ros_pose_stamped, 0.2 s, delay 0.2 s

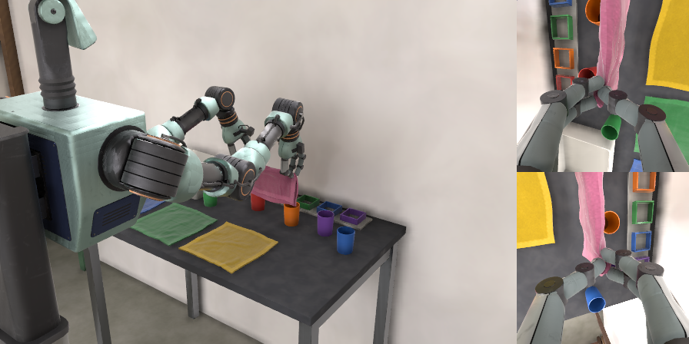R 742 -91 221, 34 14 -93, 94 -1 34, 0, tips 0 -6 143, 12 5 148, -12 11 143. L 741 91 223, 33 -14 -93, -94 1 -34, 0, tips 0 3 144, 12 -7 148, -12 -13 143. Base. Camera -511 -917 844, 73 56 -38, 60 -80 -1
right_pose: {position: {x: 0.7423, y: -0.0907, z: 0.2208}, orientation: {x: 0.689, y: 0.701, z: 0.171, w: 0.071}}
right_gripper: {position: 0.0000}
right_thumb: {thumb_x: 0.0000, thumb_y: -0.0055, thumb_z: 0.1434}
right_index: {index_x: 0.0115, index_y: 0.0048, index_z: 0.1476}
right_middle: {middle_x: -0.0115, middle_y: 0.0113, middle_z: 0.1430}
left_pose: {position: {x: 0.7412, y: 0.0911, z: 0.2226}, orientation: {x: -0.684, y: 0.705, z: -0.169, w: 0.073}}
left_gripper: {position: 0.0000}
left_thumb: {thumb_x: 0.0000, thumb_y: 0.0029, thumb_z: 0.1443}
left_index: {index_x: 0.0115, index_y: -0.0068, index_z: 0.1480}
left_middle: {middle_x: -0.0115, middle_y: -0.0127, middle_z: 0.1426}
base: {forward: 0.0000, left: 0.0000, turn_left: 0.000}

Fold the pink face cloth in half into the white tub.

right_pose: {position: {x: 0.7423, y: -0.0911, z: 0.2210}, orientation: {x: 0.689, y: 0.701, z: 0.171, w: 0.072}}
right_thumb: {thumb_x: 0.0000, thumb_y: 0.0196, thumb_z: 0.1274}
right_index: {index_x: 0.0115, index_y: -0.0227, index_z: 0.1319}
right_middle: {middle_x: -0.0115, middle_y: 0.0006, middle_z: 0.1385}
left_pose: {position: {x: 0.7412, y: 0.0912, z: 0.2228}, orientation: {x: -0.684, y: 0.705, z: -0.169, w: 0.073}}
left_thumb: {thumb_x: 0.0000, thumb_y: -0.0246, thumb_z: 0.1253}
left_index: {index_x: 0.0115, index_y: 0.0222, index_z: 0.1316}
left_middle: {middle_x: -0.0115, middle_y: -0.0030, middle_z: 0.1387}
base: {forward: 0.0321, left: 0.1213, turn_left: -0.002}
